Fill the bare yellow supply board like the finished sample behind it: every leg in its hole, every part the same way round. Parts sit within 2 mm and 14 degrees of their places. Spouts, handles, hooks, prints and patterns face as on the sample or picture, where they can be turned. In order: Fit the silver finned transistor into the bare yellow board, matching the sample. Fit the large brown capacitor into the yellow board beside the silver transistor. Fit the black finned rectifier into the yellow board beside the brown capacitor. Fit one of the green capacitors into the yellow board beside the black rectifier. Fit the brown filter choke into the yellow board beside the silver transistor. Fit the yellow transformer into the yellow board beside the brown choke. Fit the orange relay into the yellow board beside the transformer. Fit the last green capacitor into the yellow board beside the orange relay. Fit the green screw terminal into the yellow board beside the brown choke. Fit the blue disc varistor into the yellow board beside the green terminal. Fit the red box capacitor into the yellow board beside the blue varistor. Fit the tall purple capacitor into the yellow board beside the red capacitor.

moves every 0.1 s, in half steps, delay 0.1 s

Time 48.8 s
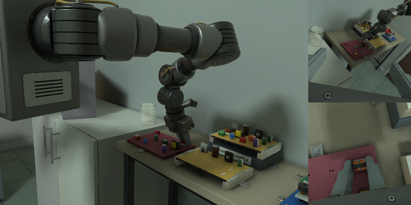C512 R530595493534590528564500423023e540500433 L393519537594528482486483402110e283534520

R500442500
R499428493e503444490
R504422469
R510432438
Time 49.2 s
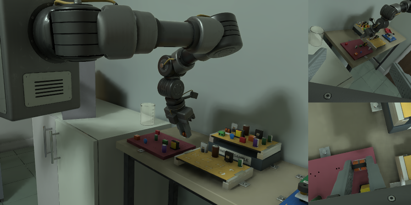C512 R530585493534590529564500424023e541492432 L393519537594528482486483403110e283534520

R515456407
R518484386
R518510382
R516526394
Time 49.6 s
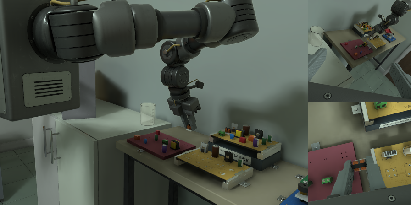C512 R533575476534590529564500424023e546486417 L392519537594528481486483403110e283534520

R509548433e515532443
R503562470
R503556495
R502540501
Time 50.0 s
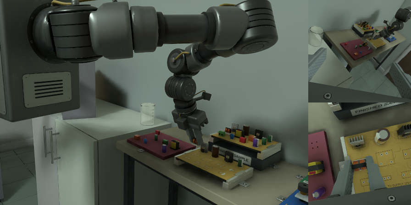C512 R535584461534590529564500424023e550492404 L393518536594528482486483402110e283534520

R500520500
hold
hold
hold
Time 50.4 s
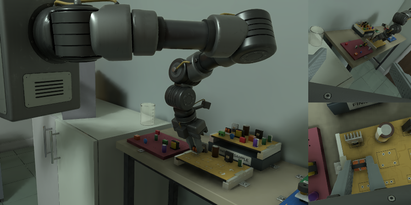C512 R535589461534590528564500423023e550496404 L393519537594528482486483402110e283534520

hold
hold
R500502500
R500504500
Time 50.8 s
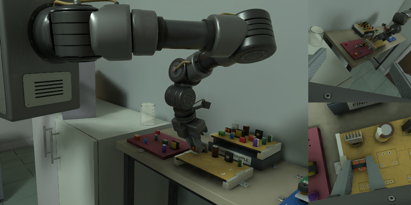C512 R535589461534590528564500423023e550496404 L393519537594528482486483402110e283534520

R500506500
R500506500
R500508500
R500510500
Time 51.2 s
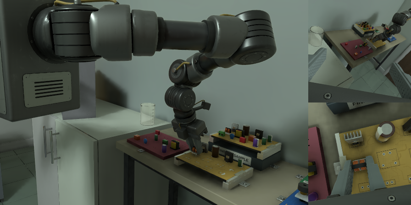C512 R535590461534590528564500423023e550497404 L393519537594528482486483402110e283534520

R500508500
hold
hold
hold
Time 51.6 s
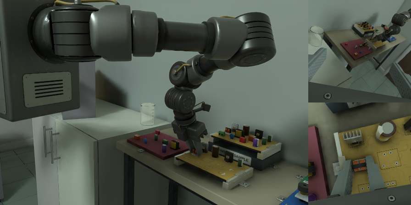C512 R535592461534590528564500423023e550498404 L392518537594528482486483402110e283534520

R500502500500500500510
R500502500500500500507
hold
hold
hold
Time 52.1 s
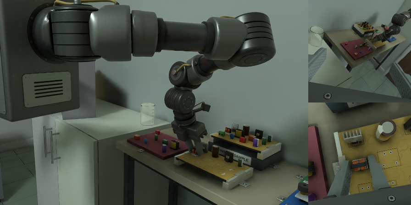C512 R535592461534590528564500423030e550498404 L392518537594528482486483402110e283534520

hold
hold
hold
hold
